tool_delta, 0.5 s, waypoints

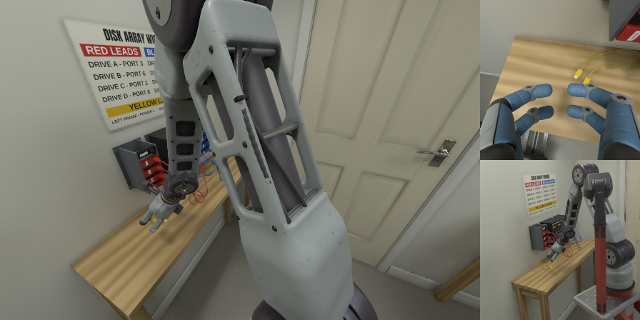R -293 479 407, -56 82 14, 26 1 96, 20, tips 18 -18 131, 18 18 130, -18 18 131, -18 -18 130. Base. Camera 1414, 0 51 86, 100 0 0

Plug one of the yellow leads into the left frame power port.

R467530557483533517499t500500500i500500500m500500500r500500500 B500500500
